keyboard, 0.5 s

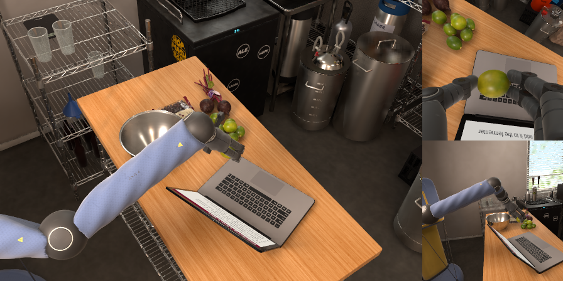R 85 1086 985, 37 84 40, 84 -12 -54, 46, tips 0 -35 176, 15 33 178, -15 34 178. Camera 1289, 2 73 69, 100 -3 0

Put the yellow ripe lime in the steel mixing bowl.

> a106 r9 w54 k3 q14 x15
